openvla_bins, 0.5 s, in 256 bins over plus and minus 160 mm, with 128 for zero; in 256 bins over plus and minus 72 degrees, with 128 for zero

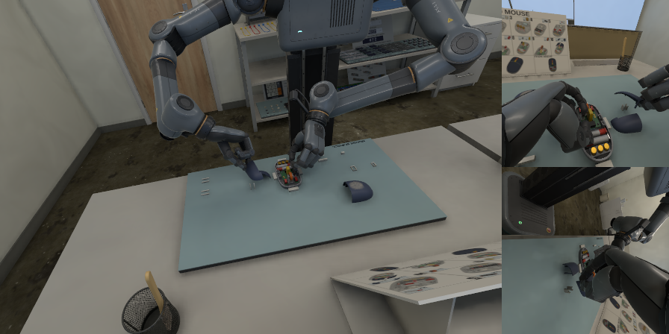R -21 -1 684, 38 92 11, 84 -40 38, 0, tips 19 50 119, 25 63 125, 6 43 75, -13 40 66. L 119 -9 710, -52 74 42, -17 -58 80, 6, tips 17 -30 107, 25 -62 109, 6 -44 75, -13 -40 66. Base. Camera 1259, -14 -76 -63

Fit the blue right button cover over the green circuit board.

178 123 129 134 146 134 0 128 128 128 128 128 128 128 128 128 128 128 128 129 132 132 128 128 128 16 128 128 128 128 128 128 128 128 128 128 128 128 128 128 128
